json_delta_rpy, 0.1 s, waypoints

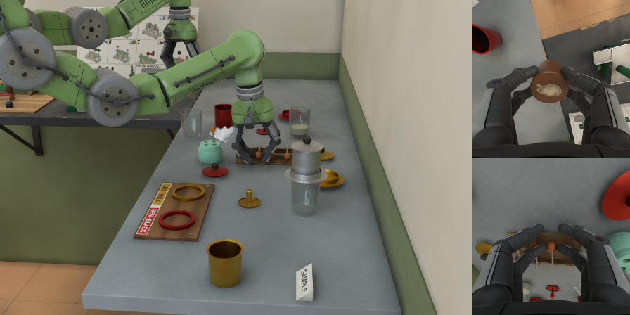R 612 -60 26, 15 9 -98, -91 39 -11, 19, tips 19 -17 146, 18 18 146, -18 17 146, -18 -17 146. L 536 382 131, 0 -1 -100, -77 64 0, 30, tips 19 20 146, 18 -26 146, -18 -33 145, -18 28 146. Base. Camera 205 -1190 504, 28 89 -37, 95 -30 -1

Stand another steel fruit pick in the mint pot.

{"right": {"position": {"x": -0.8, "y": -0.4, "z": -4.8}, "rotation": {"roll": -0.4, "pitch": -0.2, "yaw": -0.5}, "grip": 0.09, "thumb": {"thumb_x": 0.0, "thumb_y": 3.6, "thumb_z": 0.0}, "index": {"index_x": 0.0, "index_y": -3.7, "index_z": 0.0}, "middle": {"middle_x": 0.0, "middle_y": -3.7, "middle_z": 0.0}, "ring": {"ring_x": 0.0, "ring_y": 3.6, "ring_z": 0.0}}, "left": {"position": {"x": 0.4, "y": 0.2, "z": 0.7}, "rotation": {"roll": 0.3, "pitch": -0.3, "yaw": -0.4}, "grip": 0.12, "thumb": {"thumb_x": -1.0, "thumb_y": -16.7, "thumb_z": -6.5}, "index": {"index_x": 4.0, "index_y": 33.0, "index_z": -14.0}, "middle": {"middle_x": 4.0, "middle_y": 32.0, "middle_z": -11.0}, "ring": {"ring_x": 3.0, "ring_y": -37.0, "ring_z": -16.0}}, "base": {"forward": -0.3, "left": 0.0, "turn_left": 0.0}}
